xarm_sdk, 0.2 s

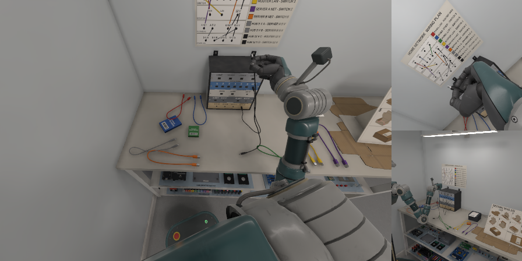R 469 -372 391, 87 48 -8, 49 -87 -1, 0, tips 18 35 106, 19 55 108, 7 44 68, -10 41 60, -21 40 54. Base. Camera 119 -32 633, 53 -21 -82, -37 -93 0
arm.set_servo_cartesian([469.1, -371.8, 391.1, -176.4, -85.2, 25.5])
arm.set_gripper_position(0)
arm.move_thumb(18.1, 35.1, 106.4)
arm.move_index(18.6, 54.9, 108.4)
arm.move_middle(6.6, 43.7, 68.1)
arm.move_ring(-10.2, 40.9, 60.2)
arm.move_little(-21.2, 40.0, 54.3)
base.move(0.0, 0.0, 0.0)

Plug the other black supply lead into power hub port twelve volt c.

arm.set_servo_cartesian([467.5, -372.0, 391.3, -176.9, -85.2, 25.9])
arm.set_gripper_position(3)
arm.move_thumb(17.8, 37.1, 105.4)
arm.move_index(18.9, 52.2, 107.0)
arm.move_middle(6.6, 43.8, 68.3)
arm.move_ring(-10.4, 41.2, 60.1)
arm.move_little(-20.7, 39.9, 54.2)
